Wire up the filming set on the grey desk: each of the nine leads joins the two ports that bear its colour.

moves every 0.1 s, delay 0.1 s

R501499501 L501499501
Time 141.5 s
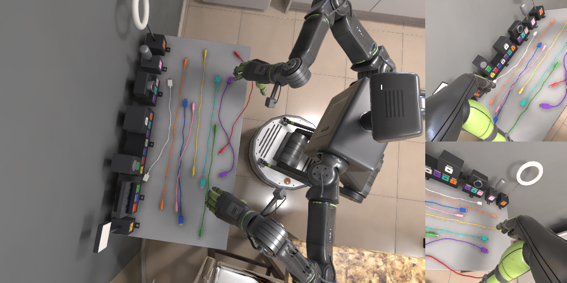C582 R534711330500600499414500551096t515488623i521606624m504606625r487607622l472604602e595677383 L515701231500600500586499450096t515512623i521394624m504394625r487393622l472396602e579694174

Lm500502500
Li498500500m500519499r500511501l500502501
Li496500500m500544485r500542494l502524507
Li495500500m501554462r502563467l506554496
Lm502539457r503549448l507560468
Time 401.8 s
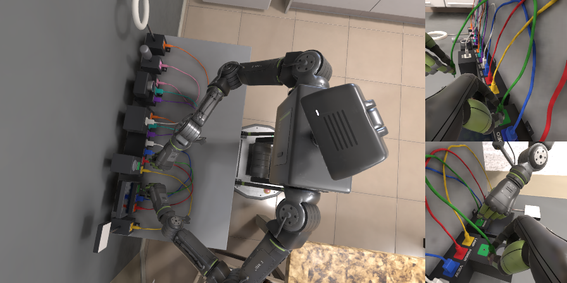C582 R443746266423563506491498400001t514536623i516559625m507544566r490542559l479540553e521731348 L434766237423563514483501402001t514464624i516441625m507455566r490458558l479460553e521712162

L501501501
hold
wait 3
R501498501 L502498501
hold
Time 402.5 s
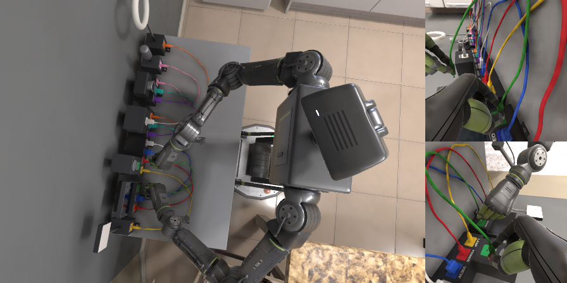C582 R443747266423563506491498400001t514536623i516559625m507544566r490542559l479540553e521732348 L434767237423563514483501402001t514464624i516441625m507455566r490458558l479460553e521712162

R502498500
hold
hold
hold
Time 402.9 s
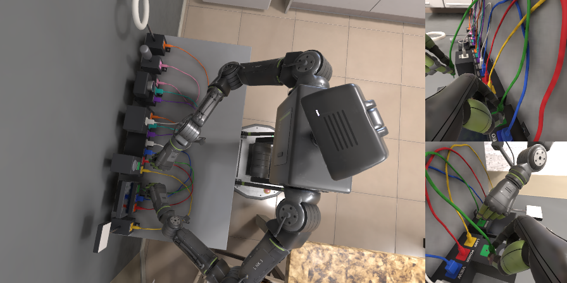C582 R443747265423563506491498400001t514536623i516559625m507544566r490542559l479540553e521732347 L434767237423563514483501402001t514464624i516441625m507455566r490458558l479460553e522712162

L500498501500499499500t501494498i501506498
R501498501 L499498502501498498500m499500499
L498498502502497497500r500500499l500499499
L498498501m500500498
L497498501501499499500
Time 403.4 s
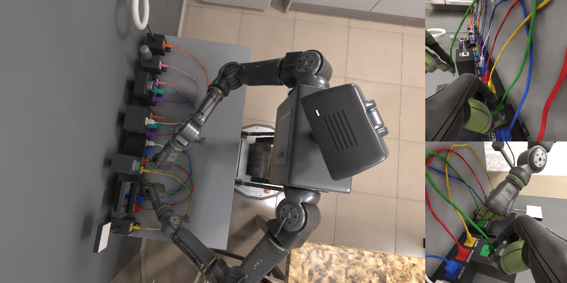C582 R443746265423563506491498400001t514536623i516559625m507544566r490542559l479540553e521732347 L433767237425565513486503401000t515464623i517442625m506455565r490458558l478459552e520712163

L496498502
L496499502
L497498501
L498498501
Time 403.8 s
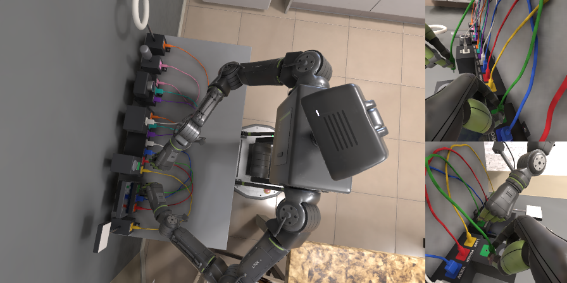C582 R443746265423563506491498400001t514536623i516559625m507544566r490542559l479540553e521732347 L431767238426566513486504401000t515464623i517442625m507455564r490458558l478459552e520713164

Rt500503499m500500501l500500501
L500498501t500493498i500507498r499499499l500500499
Lt500491498i500508498m500500499
Lt501488496i502512496
